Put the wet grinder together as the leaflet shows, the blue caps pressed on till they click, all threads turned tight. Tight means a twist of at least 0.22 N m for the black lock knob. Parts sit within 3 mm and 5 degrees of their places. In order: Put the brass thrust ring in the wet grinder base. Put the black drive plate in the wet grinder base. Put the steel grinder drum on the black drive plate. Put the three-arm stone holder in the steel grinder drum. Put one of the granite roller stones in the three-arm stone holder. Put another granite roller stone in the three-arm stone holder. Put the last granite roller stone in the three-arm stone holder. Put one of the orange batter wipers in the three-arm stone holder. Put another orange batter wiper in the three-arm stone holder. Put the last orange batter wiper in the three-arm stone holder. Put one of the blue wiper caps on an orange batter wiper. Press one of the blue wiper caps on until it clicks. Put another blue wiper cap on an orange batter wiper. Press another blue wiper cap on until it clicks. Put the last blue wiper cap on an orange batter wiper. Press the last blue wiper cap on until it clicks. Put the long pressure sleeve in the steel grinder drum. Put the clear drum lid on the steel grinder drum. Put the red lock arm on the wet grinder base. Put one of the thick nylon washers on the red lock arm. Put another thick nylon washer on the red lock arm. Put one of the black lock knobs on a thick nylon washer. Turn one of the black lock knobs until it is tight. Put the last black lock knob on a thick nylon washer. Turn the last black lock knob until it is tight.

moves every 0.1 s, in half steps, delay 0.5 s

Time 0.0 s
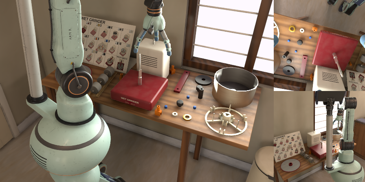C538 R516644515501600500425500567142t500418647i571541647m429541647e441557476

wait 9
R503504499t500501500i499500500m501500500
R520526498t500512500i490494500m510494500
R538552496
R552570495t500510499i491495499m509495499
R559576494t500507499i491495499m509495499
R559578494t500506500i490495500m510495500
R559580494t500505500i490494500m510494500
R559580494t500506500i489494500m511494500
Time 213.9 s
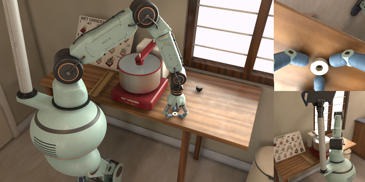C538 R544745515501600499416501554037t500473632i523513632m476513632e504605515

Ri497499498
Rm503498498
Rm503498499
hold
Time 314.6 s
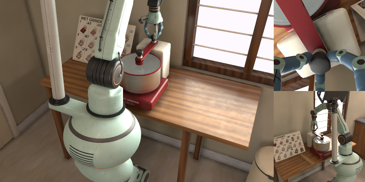C538 R521675603501600500499500600029t500479645i521510645m481512645e488575530

R500498500502606501500t500525486i467485477m529479477
R500498500500596500500t500520490i471488483m525481483
R502498501500584500500t500524487i467486479m528479479
R502498501500574500500t500527485i464485475m531477475
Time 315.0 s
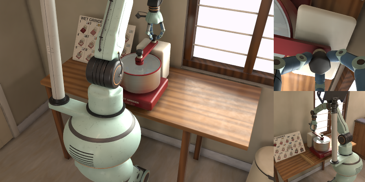C538 R520675603501600500576499565029t500478645i521510645m481512645e488575530

R500498500500560500500t500530482i460484471m533475471
R502498501500550500500i460485470
R502496501500538500500i459485470m531473471
R502496501501526498500i459486470
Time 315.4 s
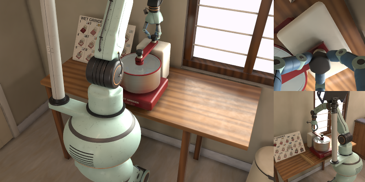C538 R520675603501600501600499491029t500478645i521510645m482513645e488575530

R502498501501516498500
hold
Ri458488470m529471472
hold
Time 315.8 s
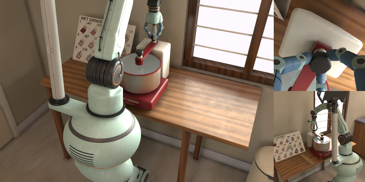C538 R520675603501600500585500447028t500478645i522508645m483514645e488575530

Rt500523488i465487478m526479479
Rt500508496i487496495m509491495
Rt500499500i501500500m499500500
Rt500497500i502502500m497501500
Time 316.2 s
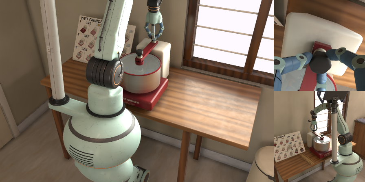C538 R520675603501600501578499438028t500479645i522508645m484514645e488575530

R502498501t500496500i504503500m496502500
Rt500494500i504506500m493502500
Rt500494501i502505501m493501501
Rt500497501i500504501m495500501
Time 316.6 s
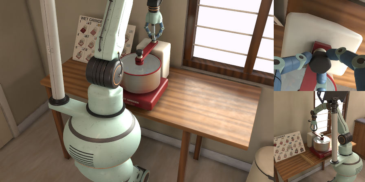C538 R520675603501600501578499437030t500477645i523508646m483514645e488575530

hold
Ri500501500m499499500
Ri500501500
hold
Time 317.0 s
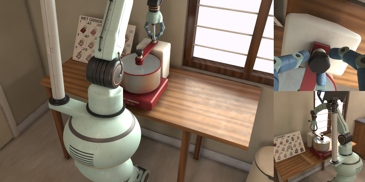C538 R521675603501600501578499437041t500471646i527512646m477516646e488575530

Rt500499500
R500500500500492500500t500501500i499500500m501499500
R500500500500456500500m500499500
R500502500500424500500t500506500i495497500m504497500
R500502500500442500500t500512500i490494500m510495500
R500500500500478500500i490494500m510495500
Rt500507497i490494496m510495496
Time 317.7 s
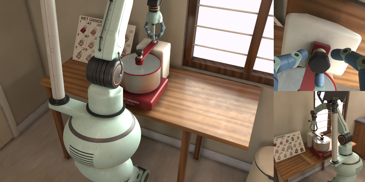C538 R520675603501600501578499437045t500469647i527515647m474515646e488575530

Rt500519489i476486484m523486485
Rt500529481i464479471m534480472
R500498500500504500500t500530481i464480471m534480472
R500498500500516500500t500530481i463480470m535479472
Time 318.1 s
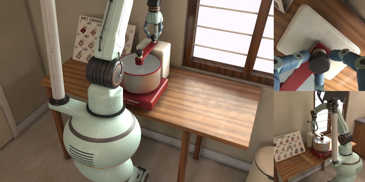C538 R520675603501600501596499471035t500475647i523513647m477513646e488575530

R500496500500530500500
R500496500500540500500
R502496501500544500500t500530482i461481470m533476472
R502496501500536500500i459484469m531474472
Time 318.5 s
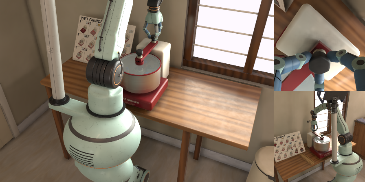C538 R520675603501600501596499473029t500477646i520511646m481511646e488575530

R502496501502528501500
R502496501502516501500i457487469m529472472
R502496501500506500500
Ri457488469m527470473
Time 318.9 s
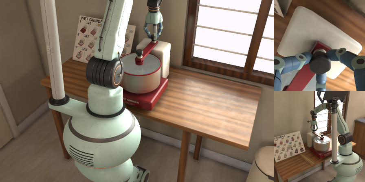C538 R520675603501600501589499454029t500478645i522508646m483514645e488575530

Ri456489469m527469472
Rt500523488i464488477m525476479
Rt500508496i487496495m508491495
Rt500499500i501500500m499501500
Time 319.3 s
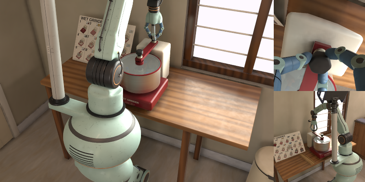C538 R520675603501600501578500438029t500478645i523506646m485516645e488575530

Rt500497500i502502500m497501500
Rt500496500i504503500m496502500
Rt500494500i504507500m492500500
Rt500494501i502507501m492499501
Rt500497501
Ri499503500m497499501
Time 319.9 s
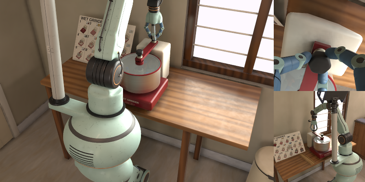C538 R520675603501600501578500438032t500476645i524506646m484517645e488575530

hold
Rm499499500
Ri500501500
hold
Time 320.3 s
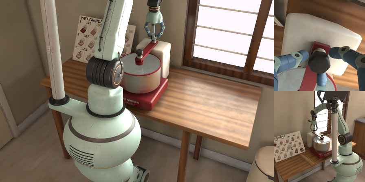C538 R520675603501600501578500437043t500470646i528512646m477517646e488575530

R500496500
R499468497
R496438490
R483434463
R470446436
R463462420499500502500
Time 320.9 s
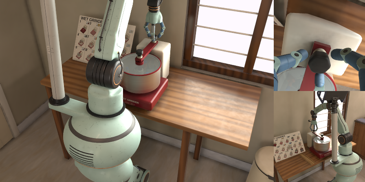C538 R520675603501600501578500437045t500469646i527515646m474515646e488575530

R463474420
R472482437
R481488458499500502500
R489496478
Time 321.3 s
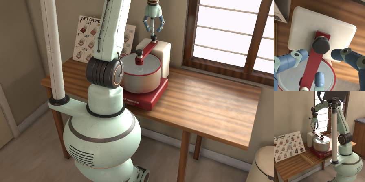C538 R518663597501600501578500437045t500469646i527515646m474515646e485571524

hold
R500500500
hold
hold
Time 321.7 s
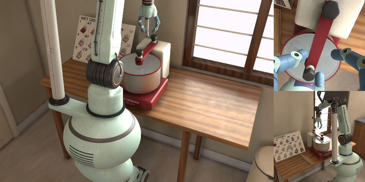C538 R511657582500600501578500437045t500469646i527515646m474515646e478562508

hold
hold
hold
hold
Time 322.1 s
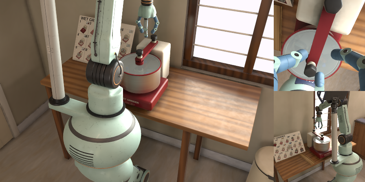C538 R510657580500600501578501437045t500469646i527515646m474515646e477561505

hold
hold
hold
hold
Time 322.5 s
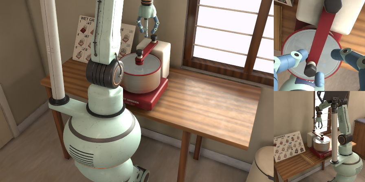C538 R510657580500600501578501437045t500469646i527515646m474515646e477562505

hold
hold
hold
hold
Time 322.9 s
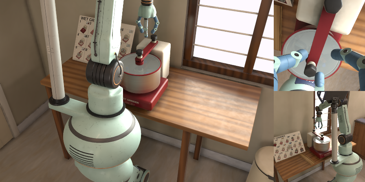C538 R510657580500600501578501437045t500469646i527515646m474515646e477562505

done
